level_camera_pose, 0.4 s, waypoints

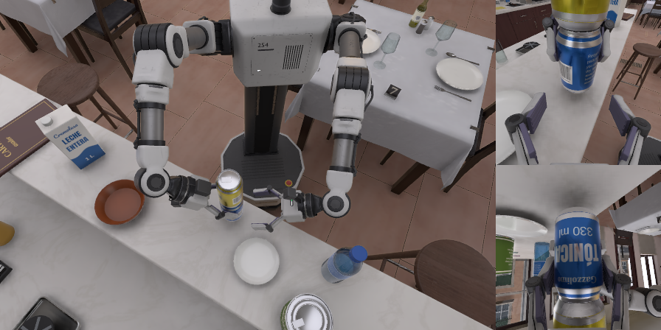R -34 721 290, 82 58 -1, 1 1 100, 60. L 25 762 288, -93 35 6, 6 0 100, 87. Camera 818, 1 87 49, 100 -1 0
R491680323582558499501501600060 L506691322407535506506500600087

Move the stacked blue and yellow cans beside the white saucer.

R491682323582558499501501600051
